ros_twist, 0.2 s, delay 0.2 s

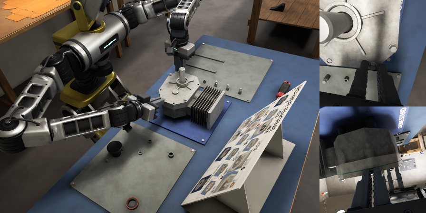R 378 -89 934, 18 91 -37, -98 20 0, 5. L 367 104 948, 0 0 -100, -99 17 0, 16. Base. Camera 770 -687 1577, -40 61 -68, 87 49 -7

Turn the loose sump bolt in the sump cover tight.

right_twist: {linear: {x: 0.000, y: 0.000, z: 0.000}, angular: {x: 0.00, y: 0.00, z: 0.00}}
right_gripper: {position: 0.007}
left_twist: {linear: {x: 0.001, y: 0.004, z: -0.001}, angular: {x: -0.04, y: -0.01, z: 2.25}}
left_gripper: {position: 0.016}
cmd_vel: {linear: {x: 0.000, y: 0.000}, angular: {z: 0.00}}
